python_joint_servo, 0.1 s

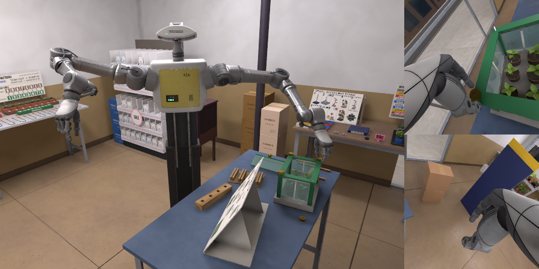R joints 51 109 -60 136 59 -54 72, 521 -453 440, 0 0 -100, 98 -21 0, 21, tips 14 24 134, 17 77 136, 7 47 80, -11 43 71. L joints -38 80 7 98 78 -26 3, 370 730 185, 0 0 -100, -99 -11 0, 20, tips 14 -26 134, 17 -76 136, 7 -47 80, -11 -44 71. Torso joints 899. Base. Camera 1614 0 851, -93 7 -37, 9 100 -2
right.servo_j([0.886, 1.897, -1.041, 2.369, 1.038, -0.938, 1.260])
right.gripper.move(0.021)
right.move_thumb(0.014, 0.024, 0.134)
right.move_index(0.017, 0.077, 0.136)
right.move_middle(0.007, 0.047, 0.080)
right.move_ring(-0.011, 0.043, 0.071)
left.servo_j([-0.657, 1.393, 0.129, 1.705, 1.367, -0.447, 0.053])
left.gripper.move(0.020)
left.move_thumb(0.014, -0.026, 0.134)
left.move_index(0.017, -0.076, 0.136)
left.move_middle(0.007, -0.047, 0.080)
left.move_ring(-0.011, -0.044, 0.071)
torso.move(0.899)
base.move(0.000, 0.000, 0.000)

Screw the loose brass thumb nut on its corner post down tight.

right.move_index(0.016, 0.077, 0.135)
left.servo_j([-0.655, 1.390, 0.125, 1.703, 1.365, -0.445, 0.051])
left.gripper.move(0.012)
left.move_thumb(0.015, -0.032, 0.134)
left.move_index(0.017, -0.070, 0.136)
left.move_middle(0.007, -0.047, 0.079)
base.move(0.000, 0.000, 0.001)
